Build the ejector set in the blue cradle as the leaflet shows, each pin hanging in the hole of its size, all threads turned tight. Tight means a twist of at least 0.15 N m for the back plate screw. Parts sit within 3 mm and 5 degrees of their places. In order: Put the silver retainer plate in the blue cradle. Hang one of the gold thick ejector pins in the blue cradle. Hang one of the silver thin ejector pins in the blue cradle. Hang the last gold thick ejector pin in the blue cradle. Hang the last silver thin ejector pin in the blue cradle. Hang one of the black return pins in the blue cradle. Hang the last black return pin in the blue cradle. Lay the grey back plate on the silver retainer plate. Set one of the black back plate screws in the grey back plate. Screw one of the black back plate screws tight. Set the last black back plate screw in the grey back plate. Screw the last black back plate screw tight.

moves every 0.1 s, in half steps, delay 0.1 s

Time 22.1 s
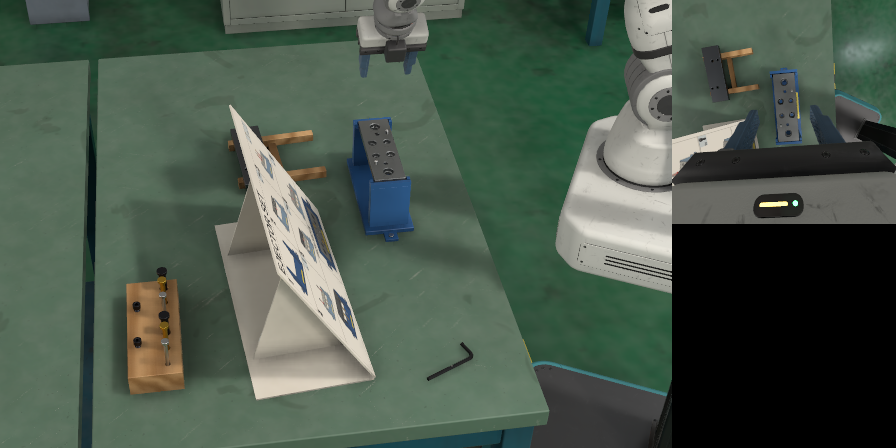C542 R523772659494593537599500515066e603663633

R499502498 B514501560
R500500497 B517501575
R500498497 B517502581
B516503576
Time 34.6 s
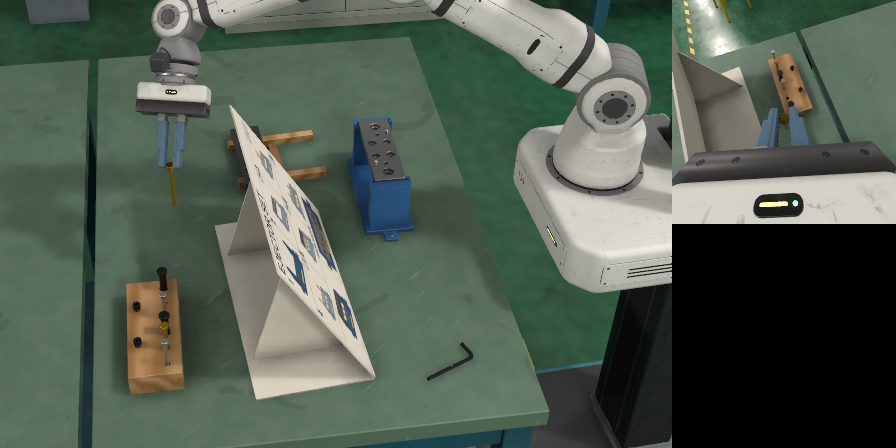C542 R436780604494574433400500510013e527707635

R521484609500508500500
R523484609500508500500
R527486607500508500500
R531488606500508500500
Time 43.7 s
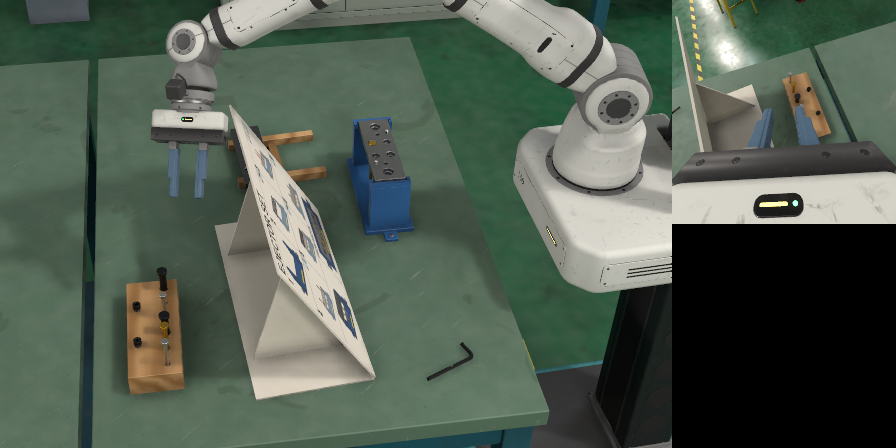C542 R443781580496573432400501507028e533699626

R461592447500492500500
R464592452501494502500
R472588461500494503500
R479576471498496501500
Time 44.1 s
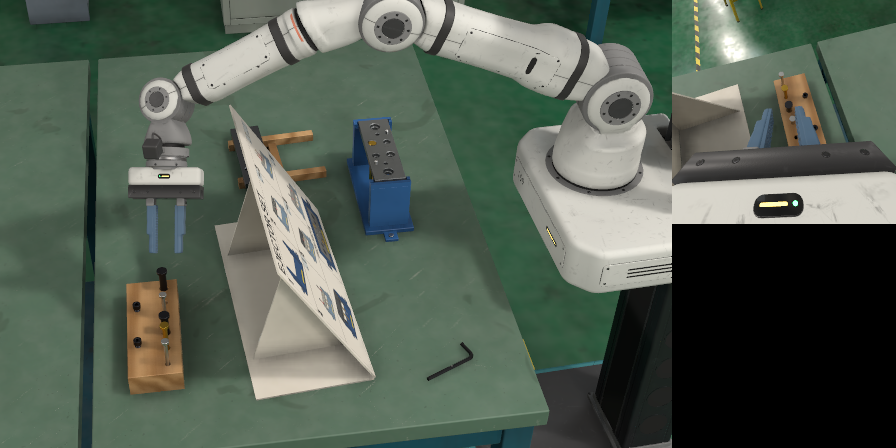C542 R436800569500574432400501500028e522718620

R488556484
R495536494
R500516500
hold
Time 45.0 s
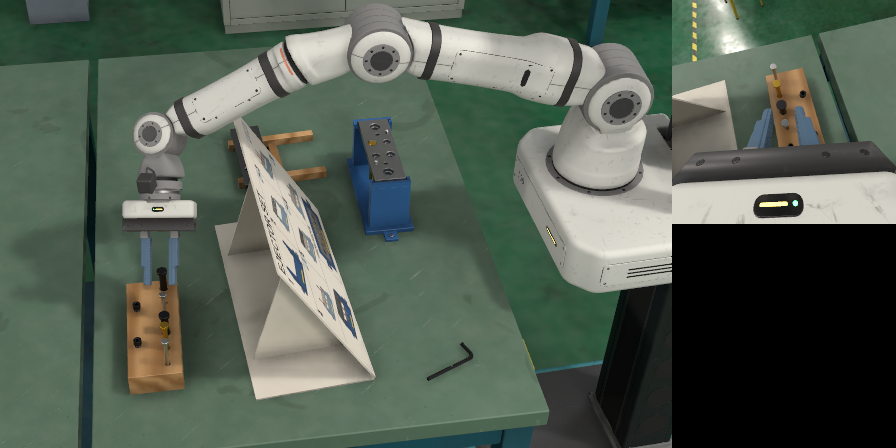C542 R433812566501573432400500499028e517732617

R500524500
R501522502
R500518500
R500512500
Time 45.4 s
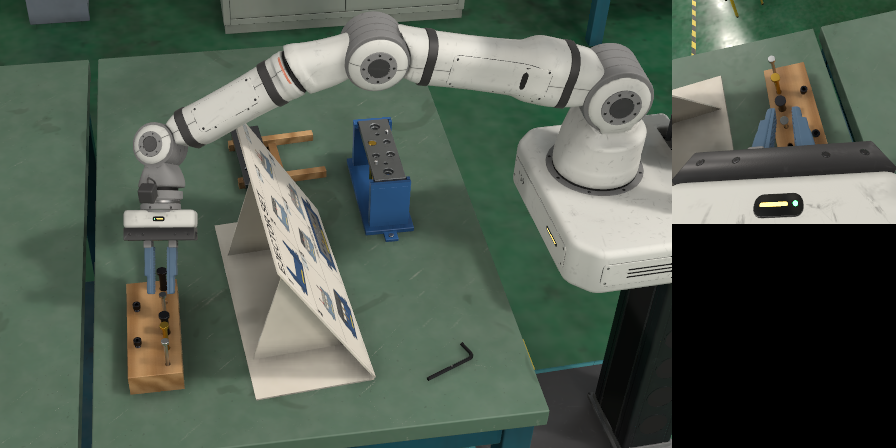C542 R433817566501573432400500499020e517735617

hold
hold
R501498502500500500480
hold
hold
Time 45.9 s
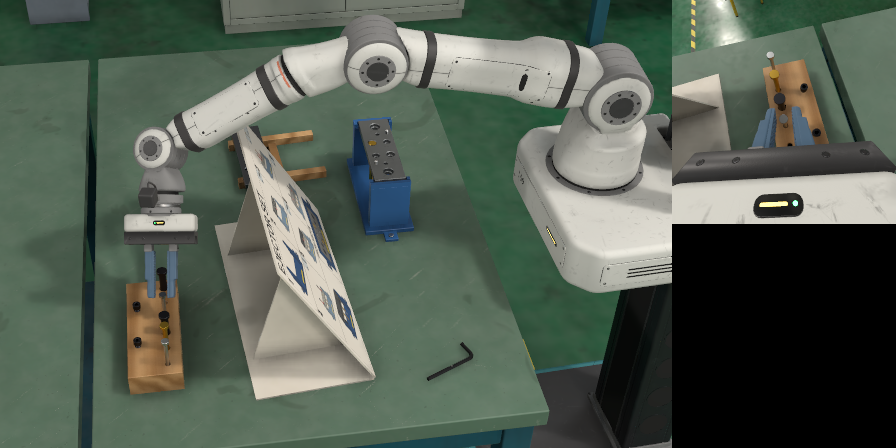C542 R433818566501573432400500499020e516736617

hold
hold
hold
hold
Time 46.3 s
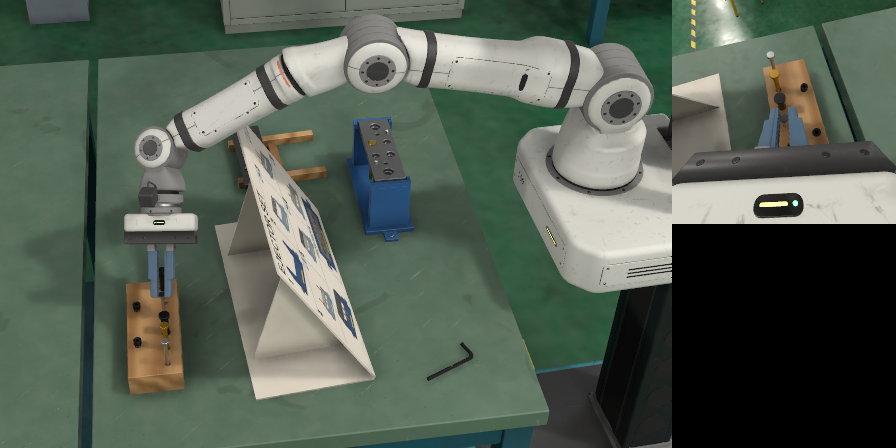C542 R433818566501573432400500499011e516736617

hold
R502488499
R502472499
R500446500
R500424500
R501402502
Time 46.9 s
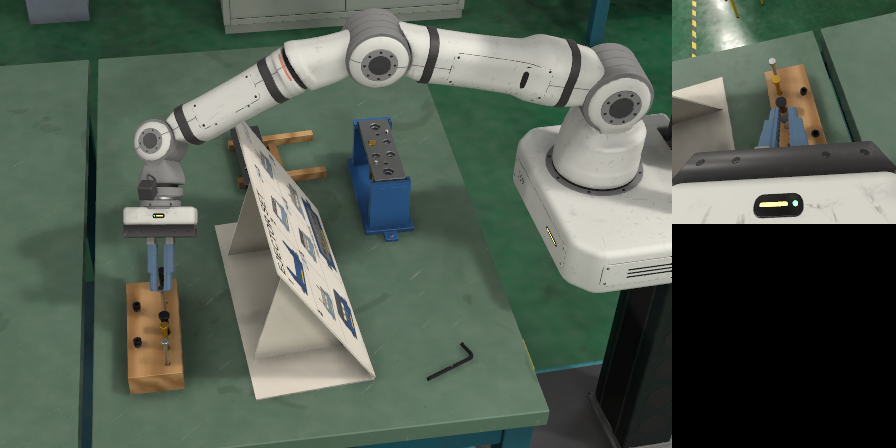C542 R433813566501573432400500499011e517732617

R502394506
R504396529500502500500
R507408557500504500500
R509430583500504500500
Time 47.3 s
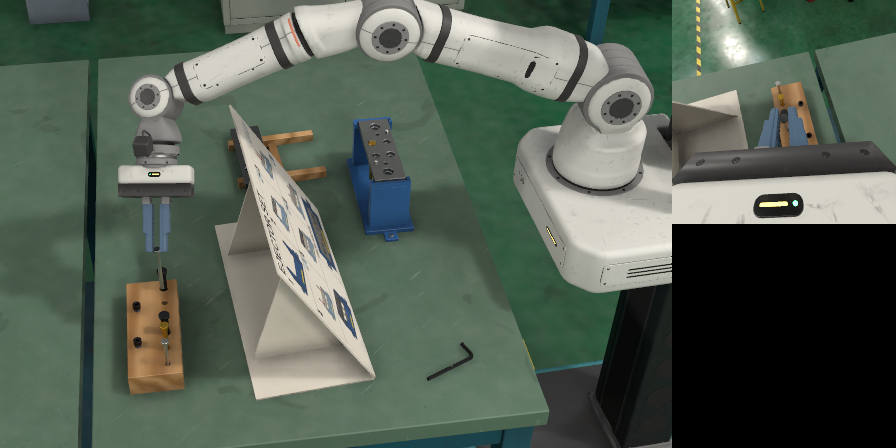C542 R434792568501573432400500499011e521720619

R512450598500504500500
R512466608500506500500
R515472611500508500500
R516476610500508500500
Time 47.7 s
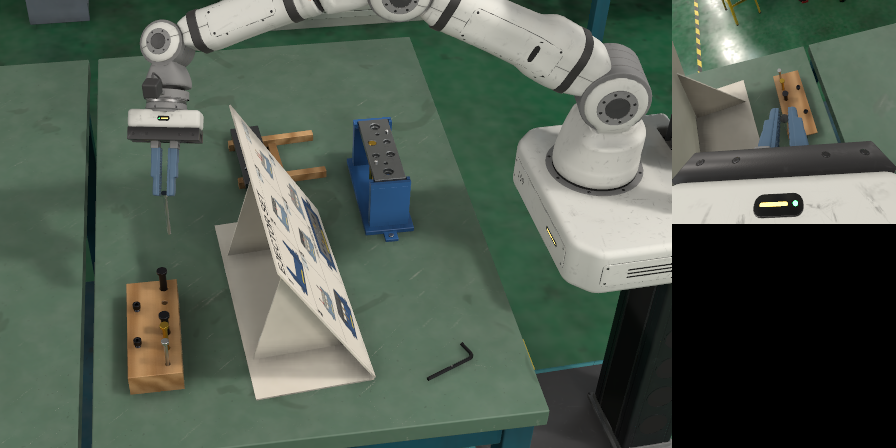C542 R436780587497573432400500503011e526709629

R516480610500506500500
R517480611502506499500
R519480610502508499500
R523478609500510500500
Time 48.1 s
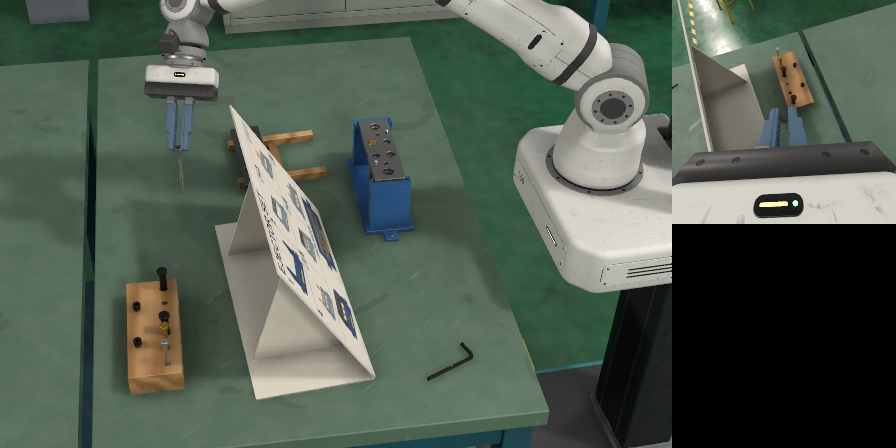C542 R439776611494573432400500509011e530703640

R527480607500510500500
R529482607500510500500
R534484607500510500500
R543486605500510500500
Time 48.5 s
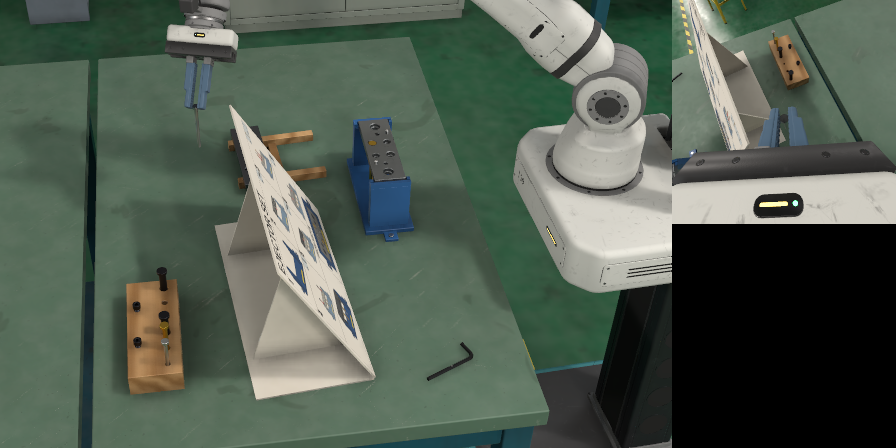C542 R444772633489573433401500516011e536698650

R551488599502512499500
R562494591502514499500
R575500582500516500500
R587506565500518500500
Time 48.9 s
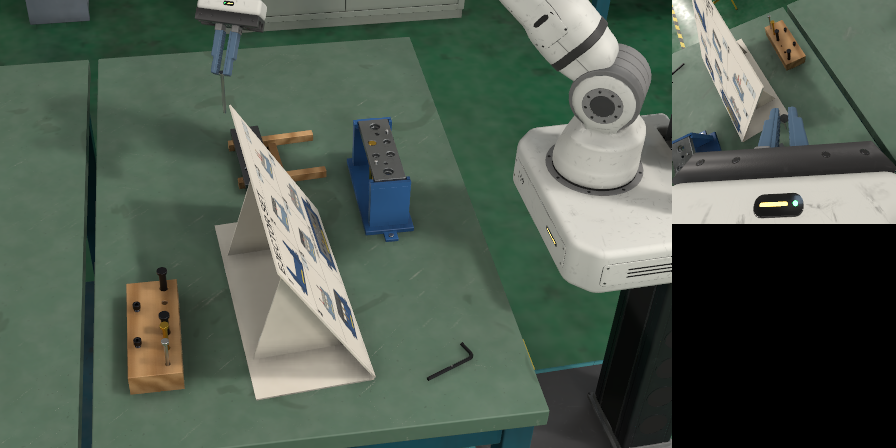C542 R454770654483573434403500525011e544692659

R599510547500520497500
R603516526500520497500
R607522513500518500500
R608524502500518500500
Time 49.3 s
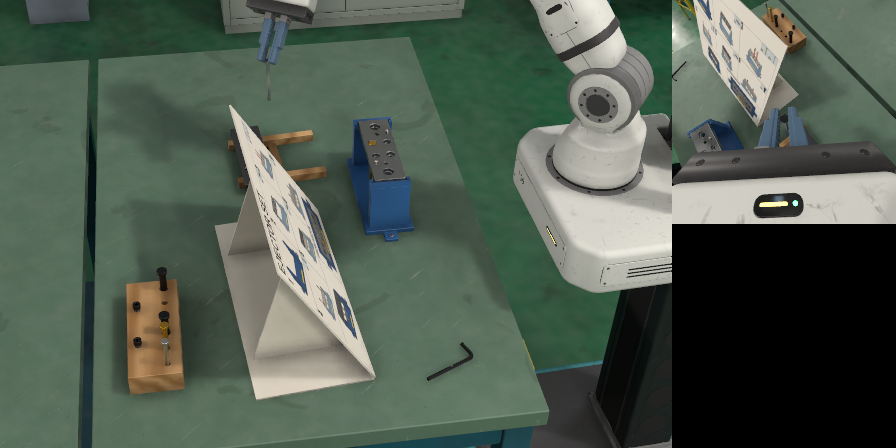C542 R474772665474573437408500539011e559681662

R608526495502518499500
R607526491502518499500
R607528491499518498500
R607528493499518498500
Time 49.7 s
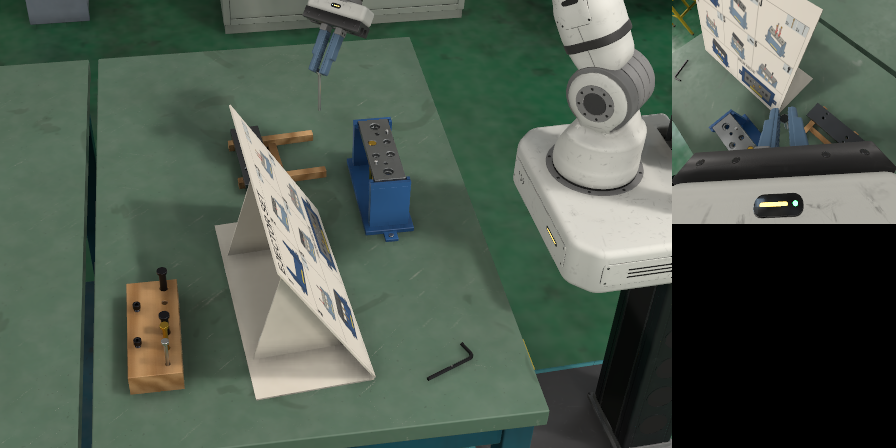C542 R497777665465573441414499551011e573671659

R604532493500518500500
R591536492502514499500
R575538494500512497500
R546534498499508498500
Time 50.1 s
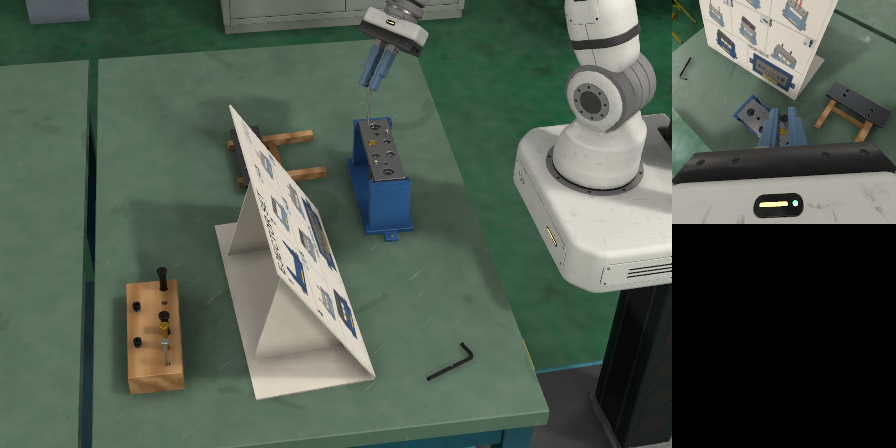C542 R518784663458573446421499561011e584667657

R523528498
R507516500
R502506499502500499500
hold
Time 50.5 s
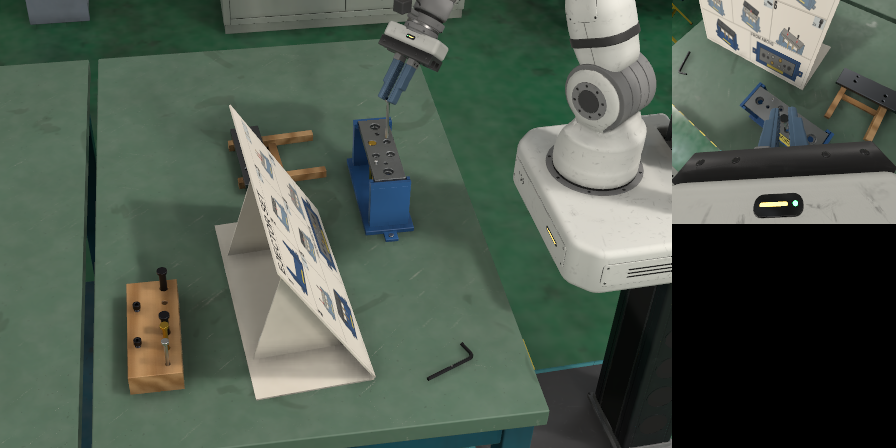C542 R525790663456573447423500564011e584667659

R500498500
hold
R498506501
R500514500
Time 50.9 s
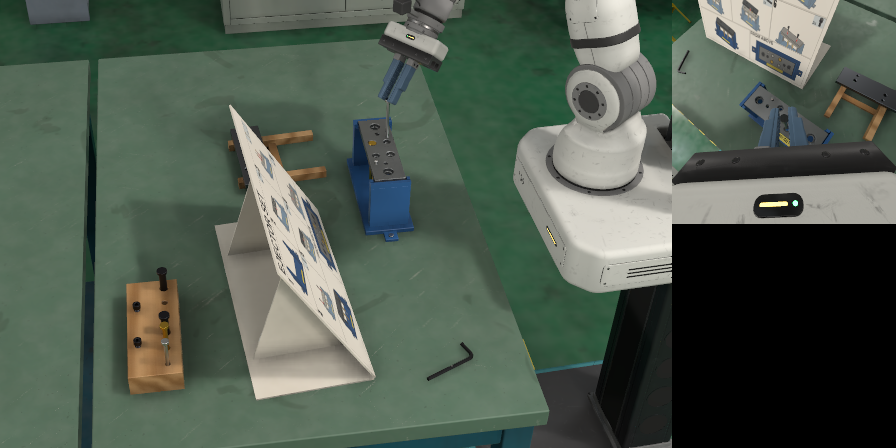C542 R525790663456573448423500564011e584667659

R500518500
R501518502
R501518502
R500524500
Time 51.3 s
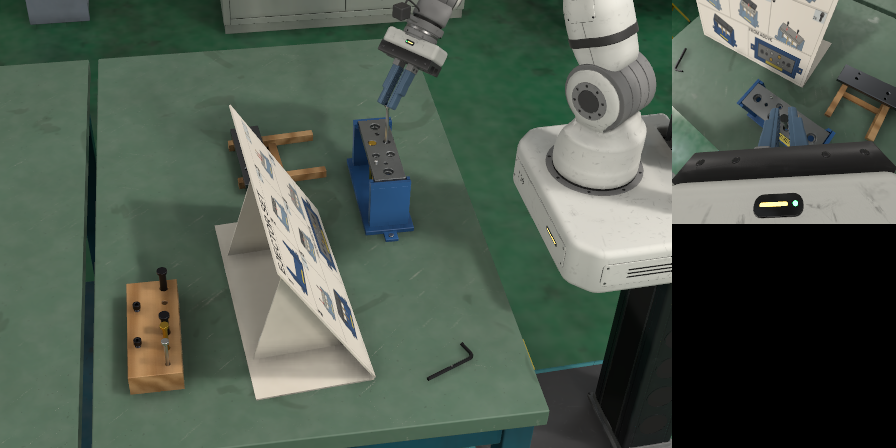C542 R525793663456573448423500564011e582669661

R500538500
R500550500
R500558500
R500556500
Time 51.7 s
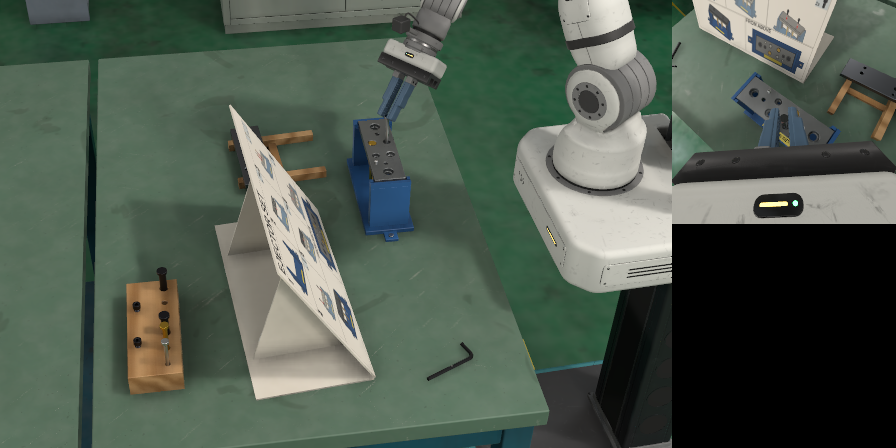C542 R525801663457573448423500564011e577673667

R500546500
R500530500
R498514501
R498504501
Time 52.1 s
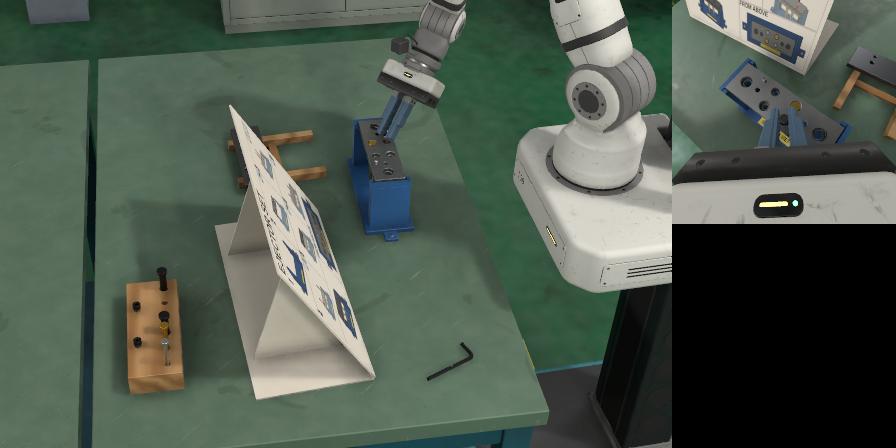C542 R525810663457573448423500564011e571679673

hold
hold
R498500501500500503510
R500500500500500503507
R500500500500500500500
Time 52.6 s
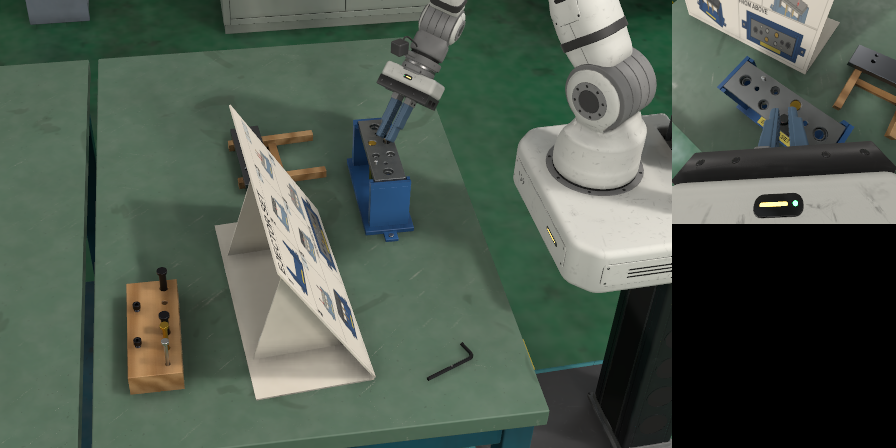C542 R525811663456573448423500564011e571679674

hold
hold
hold
hold
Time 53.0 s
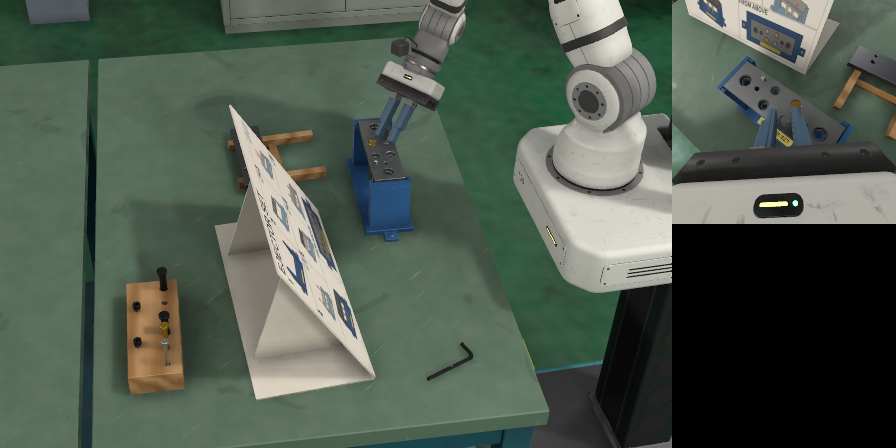C542 R525811663456573448423500564018e571679674

hold
hold
R500488500
R499474498
R489454488500498500500
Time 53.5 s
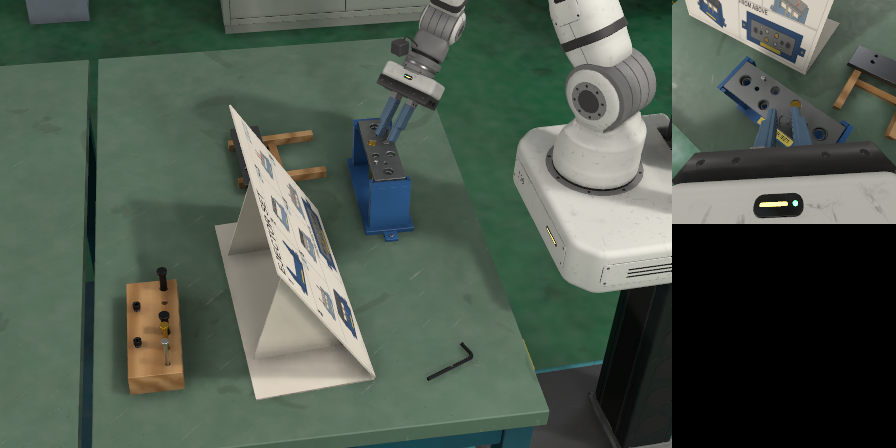C542 R525810663456573448423500564018e571679673

R478438474500496500500
R462430456500492500500
R450430442500488500513
R441434434500486500500
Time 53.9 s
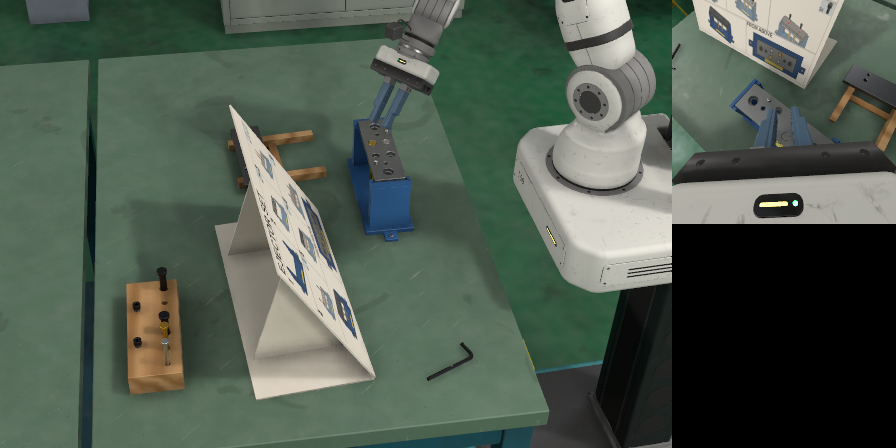C542 R520799658458573447421500562018e576672663

R438436429498486501500
R439440428498488501500
R438440429498486501500
R436440430498486501500
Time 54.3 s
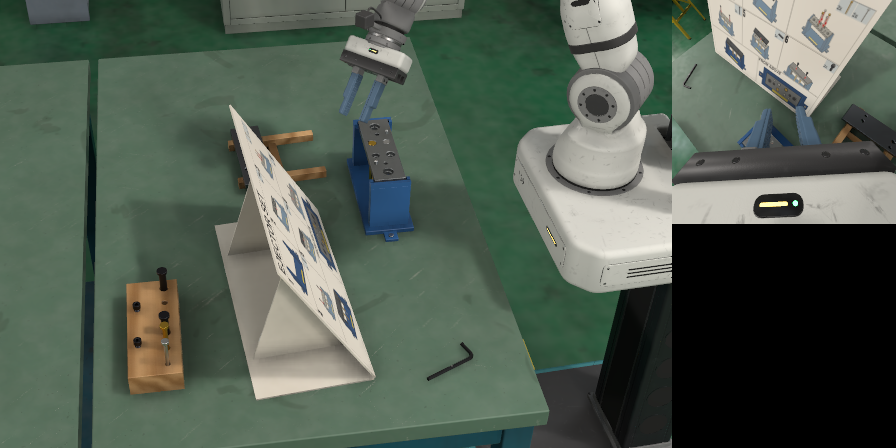C542 R508785644463573443416500554031e577667650

R438442429498486501500
R437442427498488501500
R437442427498486501500
R435446426500486500500
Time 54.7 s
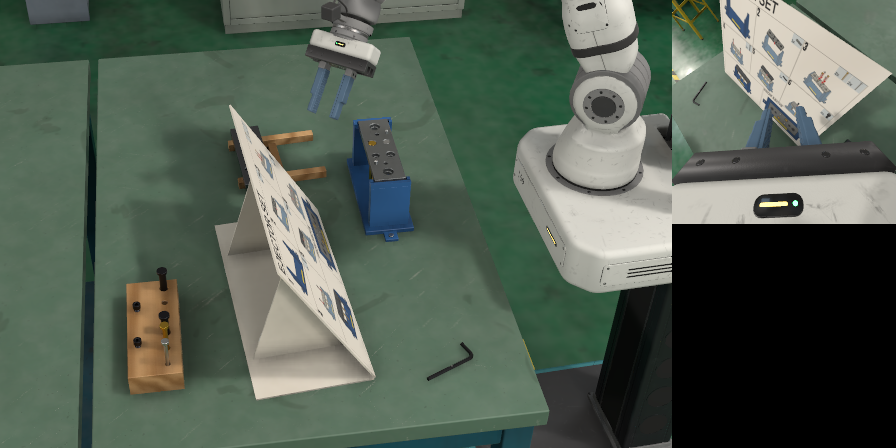C542 R494773628469573439411500545031e577666642

R435450426500486500500
R435454421498486501500
R434462420498486501500
R432474418498484501500
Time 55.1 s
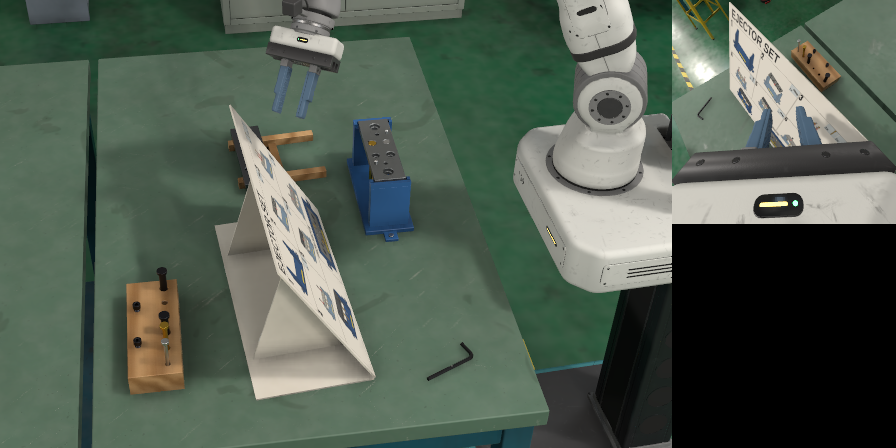C542 R481762612476573436407500536031e572667636

R431486417498484501500
R432502414498486501500
R432518414498486501500
R438534416498486501500
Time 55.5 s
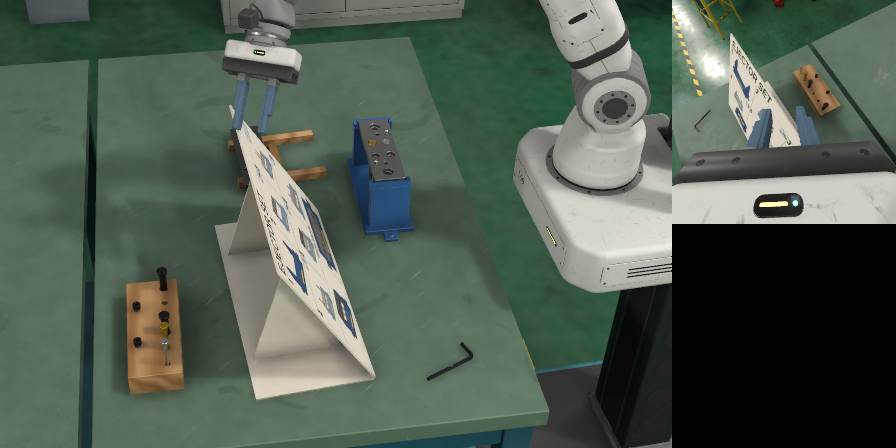C542 R467759595483573434403500525031e560674631

R441548419498486501500
R446560423498488501500
R449568428498490501500
R453574433498490501500
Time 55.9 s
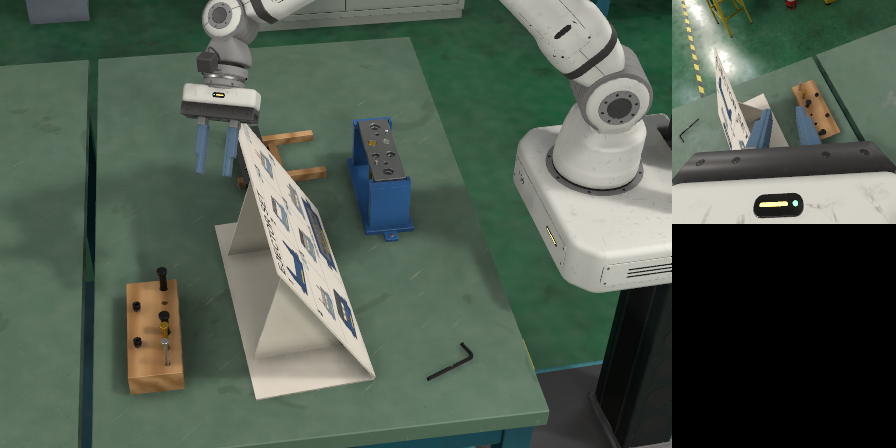C542 R454768577490573432401500515031e544686624

R455578436498490501500
R458584436500492500500
R459586438500492500500
R462588441498492501500
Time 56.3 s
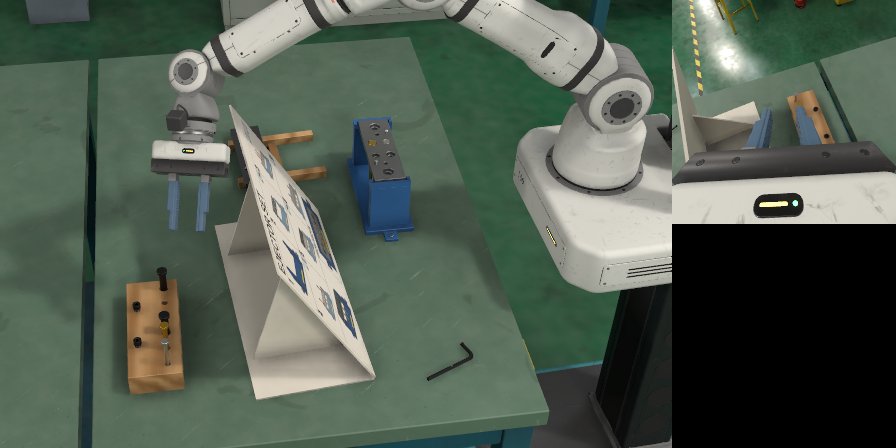C542 R445784563495572431400501508031e531702617

R464590447498492501500
R471586457498494501500
R476576468500496503500
R487556482
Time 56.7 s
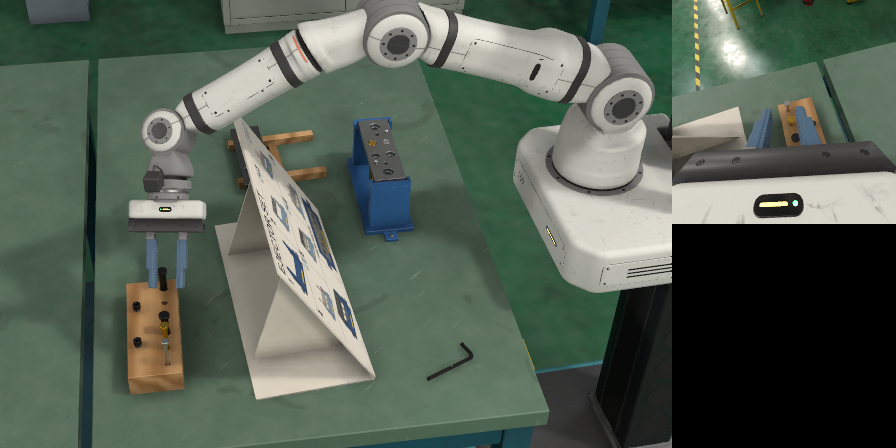C542 R438802552500572431400501501031e522722610

R494536492
R499516498
R500506500500500500500
hold
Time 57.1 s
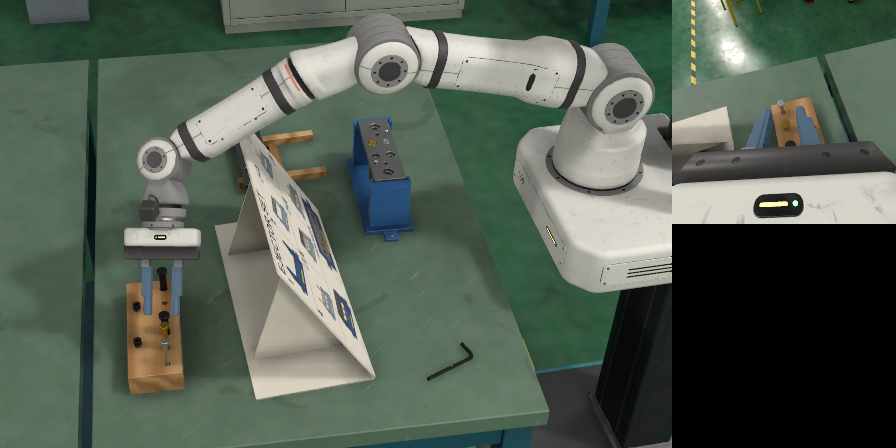C542 R436811549499572431400500501031e519730609

hold
R501506502500500500492
R501514502
R501522502
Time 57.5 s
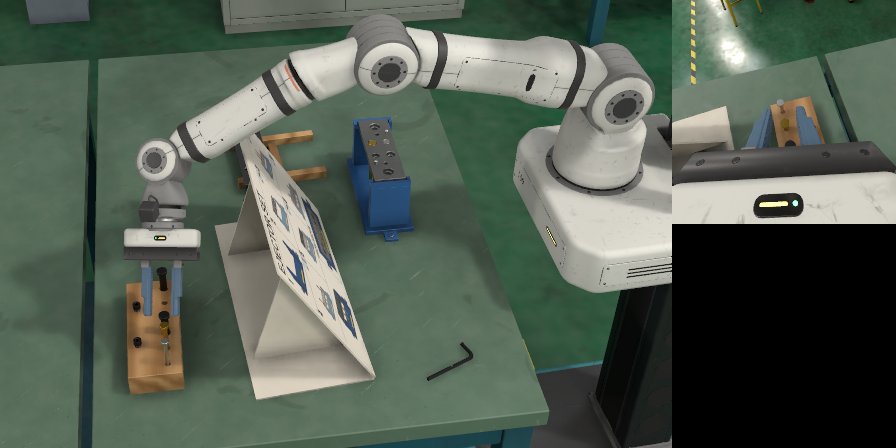C542 R436812549500572431400500501031e519731609

R500526500
R500524500
R500520500
hold
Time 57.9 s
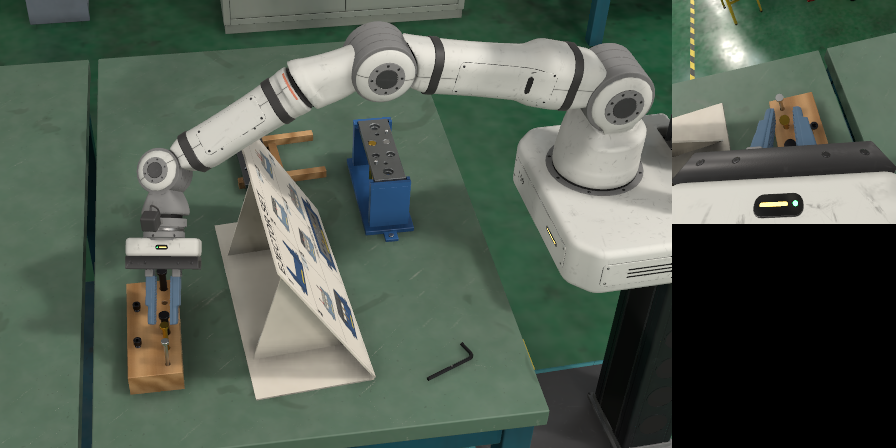C542 R436817549500572431400500500023e518734608

hold
hold
R500500500500500500478
hold
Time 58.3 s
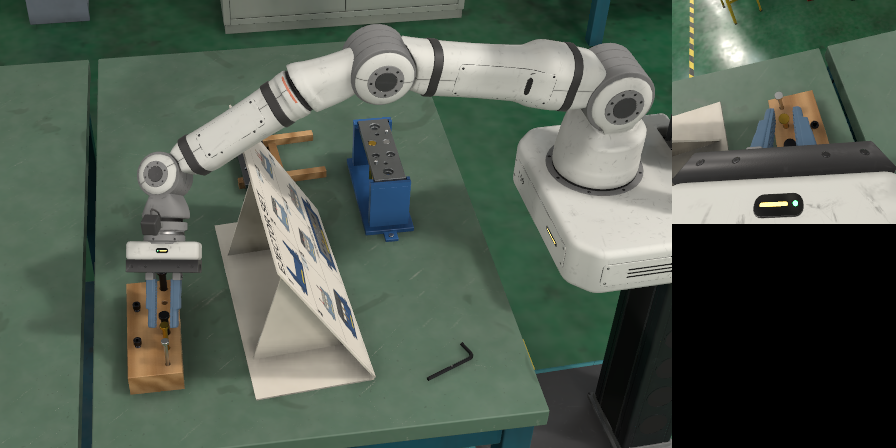C542 R436818549500572431400500501023e518735608

hold
hold
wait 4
R501488502
R501472502
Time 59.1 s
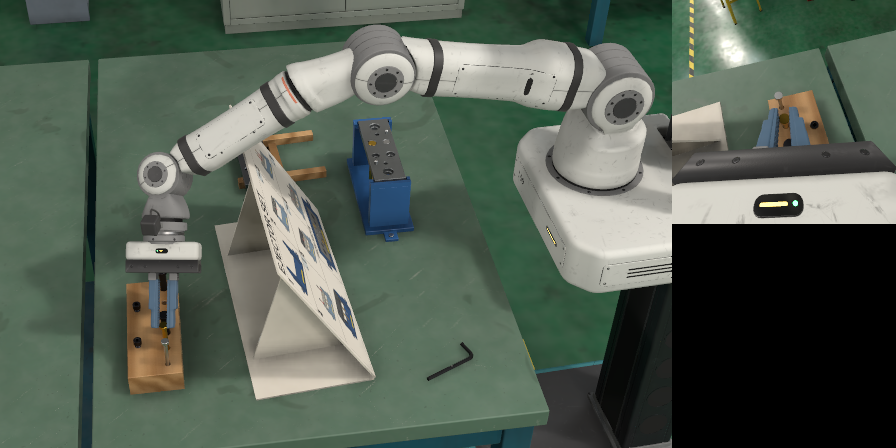C542 R436818549500572431400500501013e518735608

R500444500
R500422500
R501400502
R504388505
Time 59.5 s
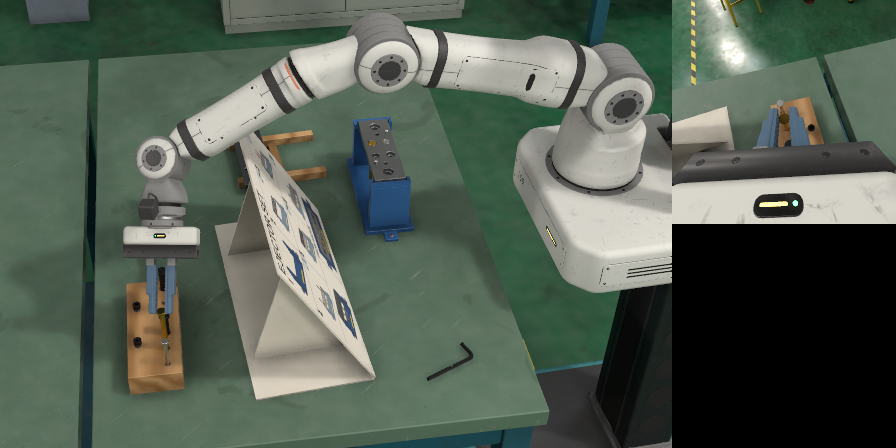C542 R436808549500572431400500501013e520729609

R509384513500502500500
R518388524
R526392535499504498500
R533398545500506500500
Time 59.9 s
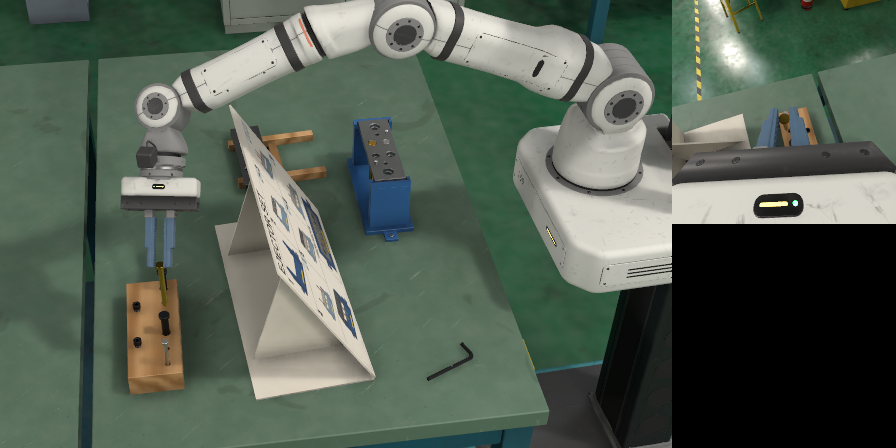C542 R438785552499572431400500502013e525714611

R539404553500508500500
R541408559500508500500
R543414562500508500500
R547418564502508499500
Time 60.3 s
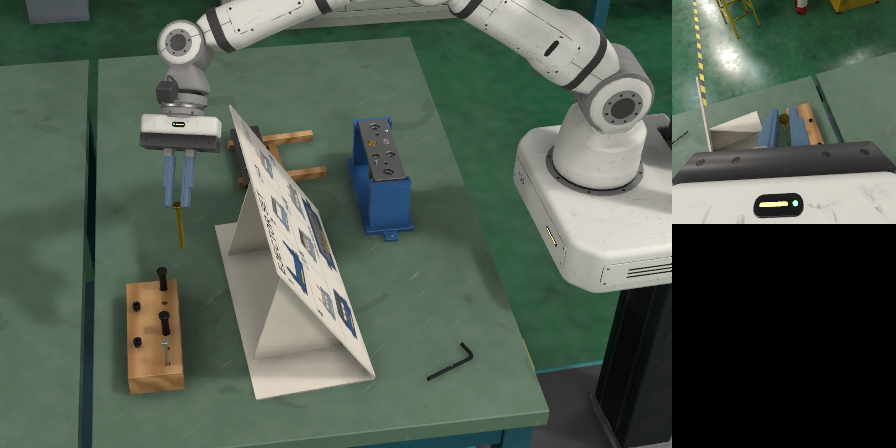C542 R445764562495572431400500507013e536695617

R551420566502508499500
R553426573500510500500
R558436576499512498500
R564448580499512498500
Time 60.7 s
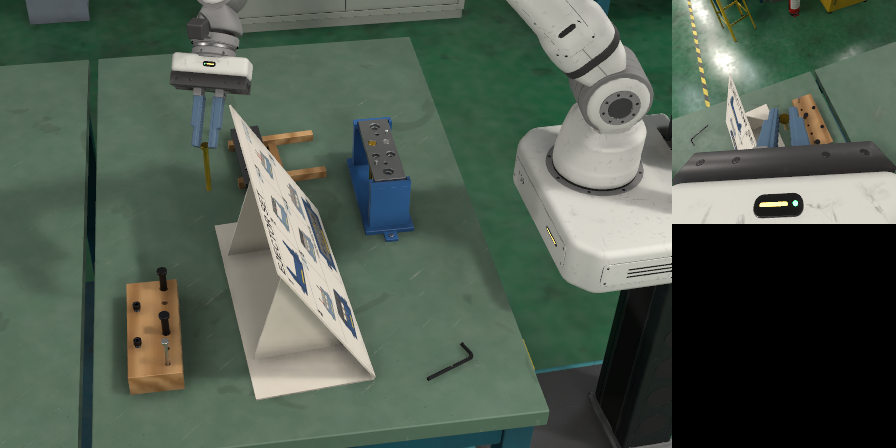C542 R455748577490572431401499514013e551680624

R568464582502512499500
R572480584502512499500
R574500584502512499500
R574516584500514500500
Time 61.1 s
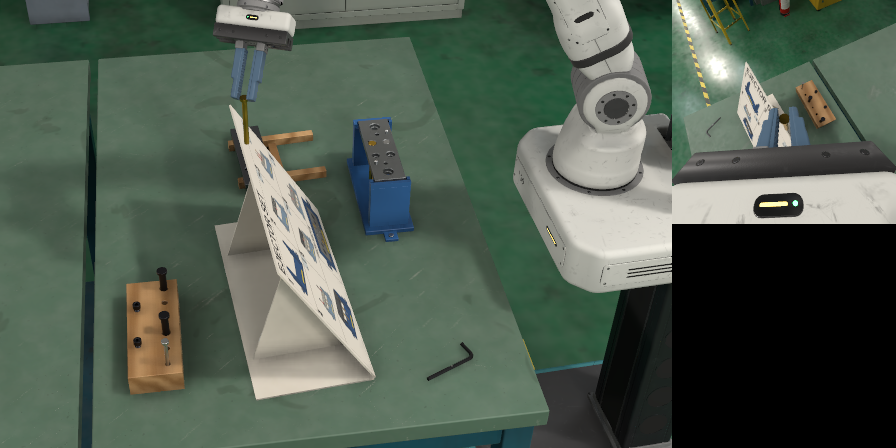C542 R469740594484572432403500524013e568669631

R572532581500514500500
R571544577502514499500
R569554573502512499500
R571558572502512499500
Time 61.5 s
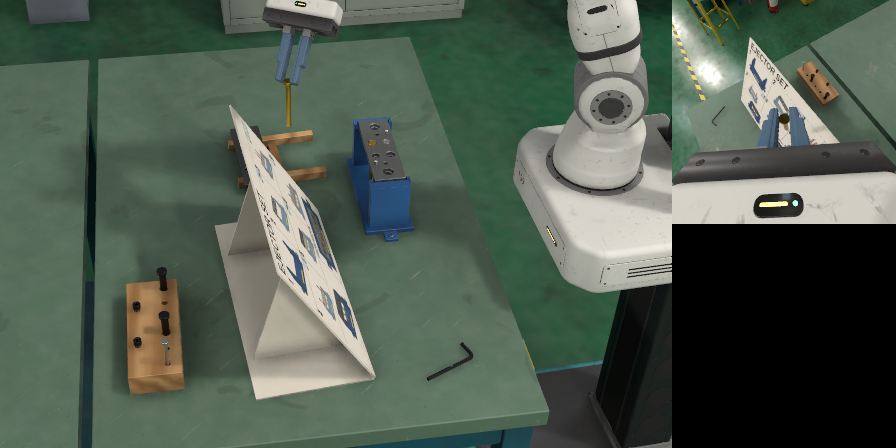C542 R484745611476572434406500533013e581663635

R569560571500512500500
R568562569500512500500
R565564569502512499500
R565566569500512497500
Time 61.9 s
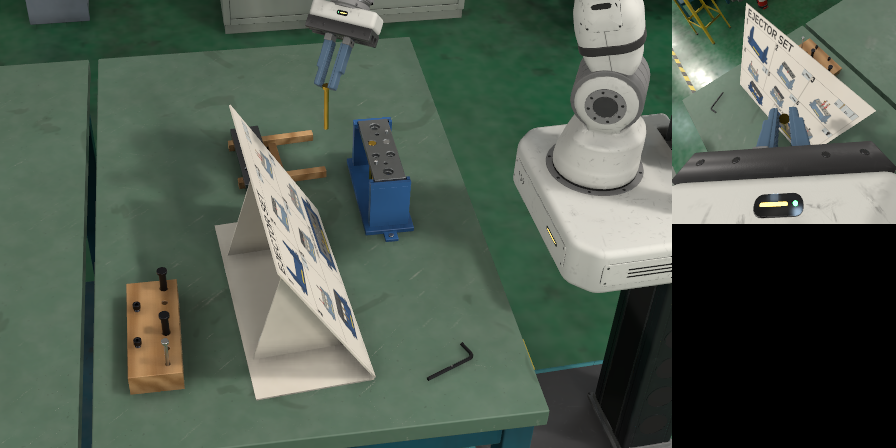C542 R499758626470571437409499542013e588662638

R565566569502512499500
R565564569500512500500
R566566566502512499500
R563568565502512499500
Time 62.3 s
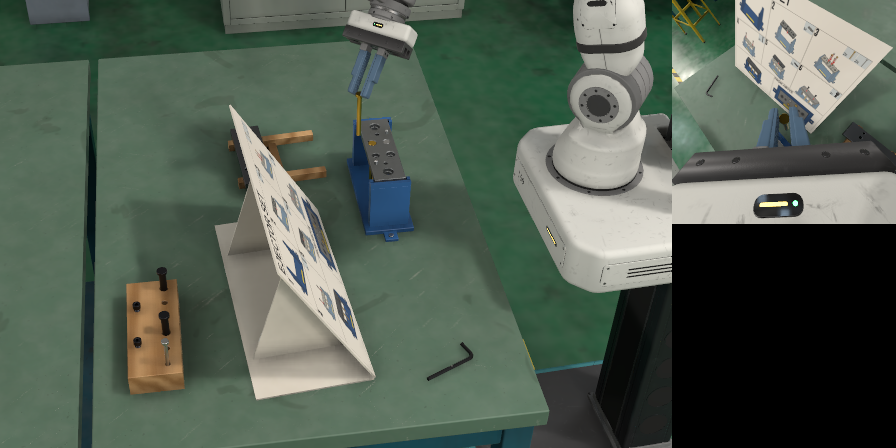C542 R513771640465571439413500550013e589662643

R554568557502510499500
R542562546500508500500
R526550528
R515534514502502499500
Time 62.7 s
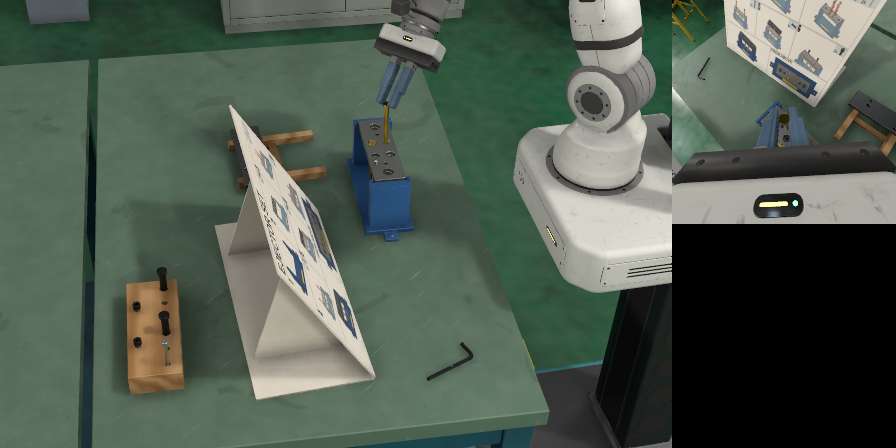C542 R524785652461571442417500556013e586665653

R505518504
hold
hold
hold
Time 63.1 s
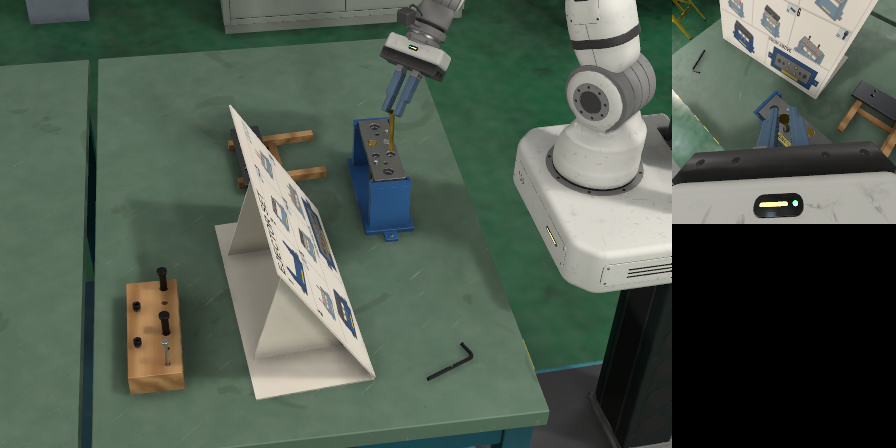C542 R526790654460572443418500557013e584666656

R500506500
R500512503
R500516503
R498518501
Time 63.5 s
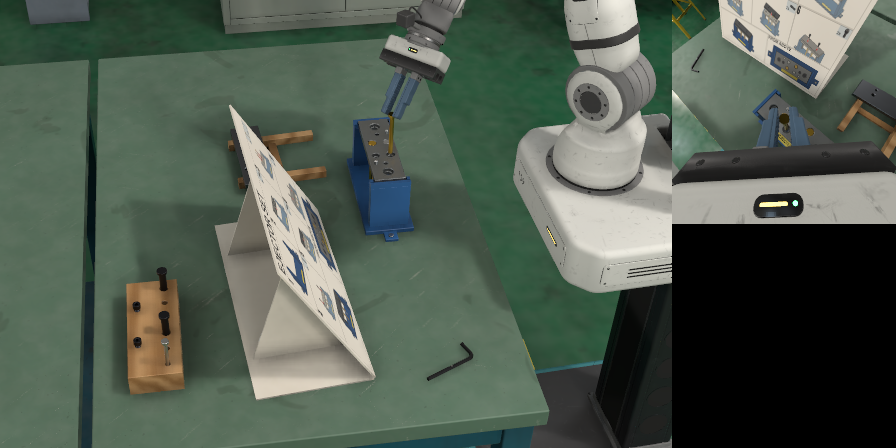C542 R526792654460572443418500557013e583667657

R502520499
R502526499
R500538500
R500550500
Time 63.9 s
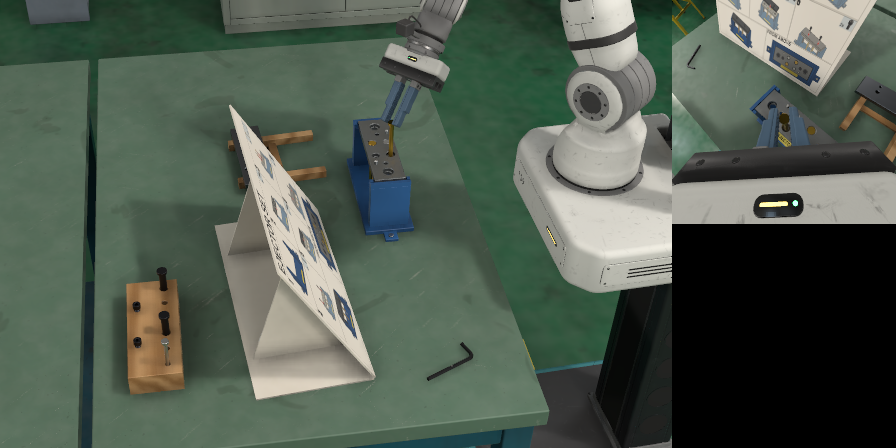C542 R526797654460572443418500557013e579669660

R498558501
R498556501
R500544500500502500500
R500530500
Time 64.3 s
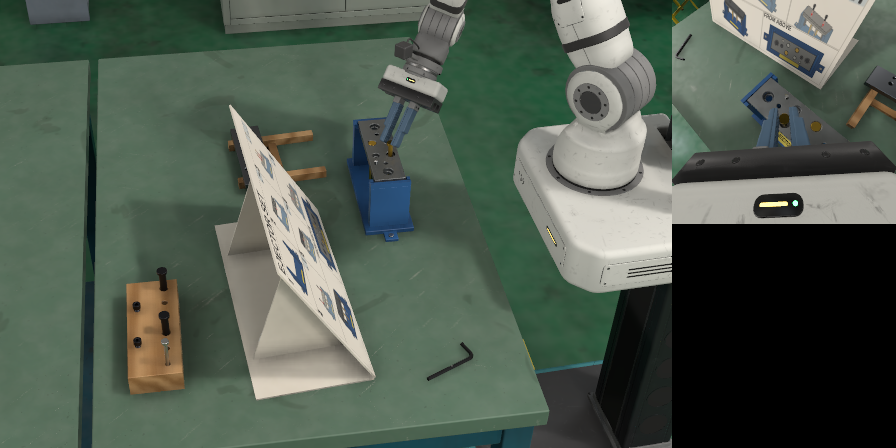C542 R526808654461572443418500557013e571676668

R500514500
hold
hold
R500500500500500500510
R500500500500500500506
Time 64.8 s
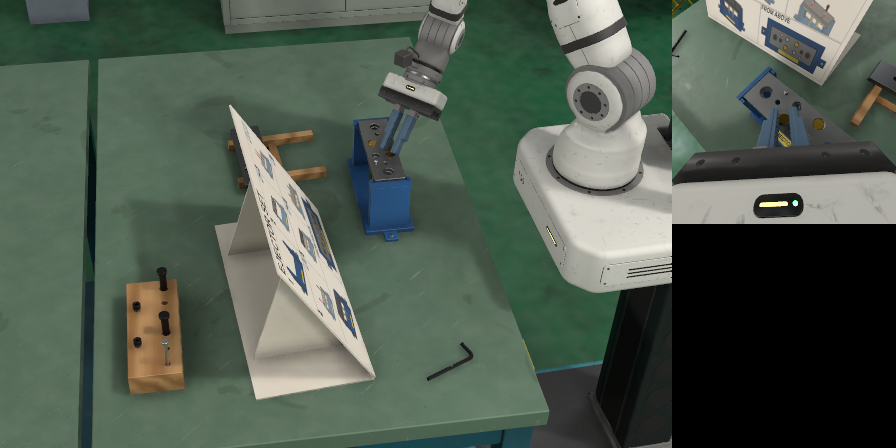C542 R526811654460572443418500557013e568679670

hold
hold
hold
hold
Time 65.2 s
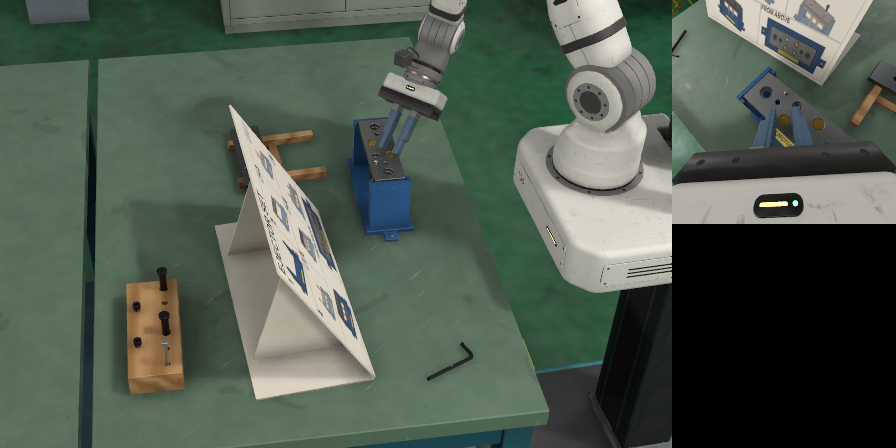C542 R526811654460572443418500557019e568679670

hold
hold
hold
hold
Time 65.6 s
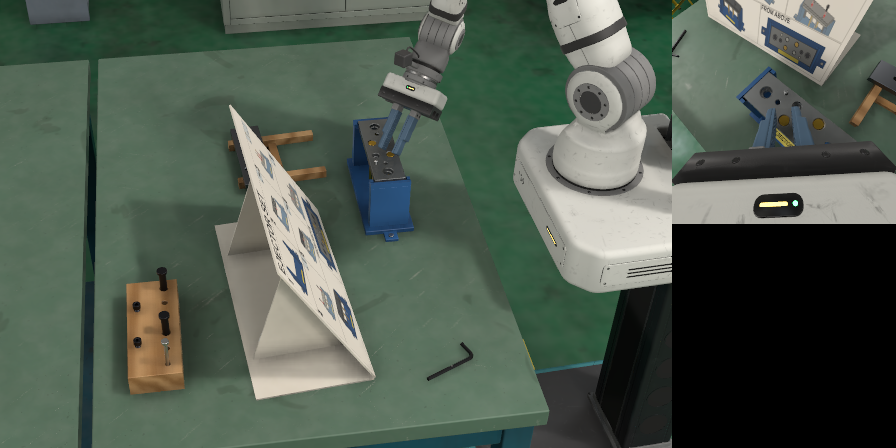C542 R526811654460572443418500557019e568679670

R500488500
R499474498
R489454488500498500500
R477438475500494500500
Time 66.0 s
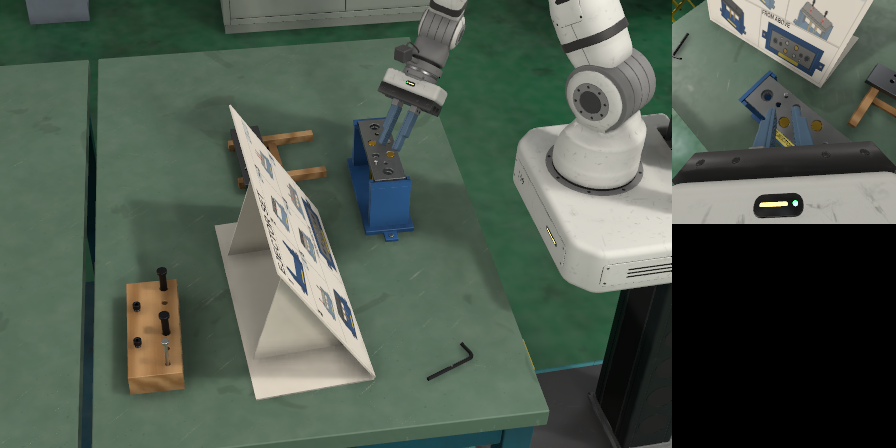C542 R526808653460572443418500557019e570677669

R461430457500492500500
R450430442500490500509
R443434433498488501500
R439438431498486501500
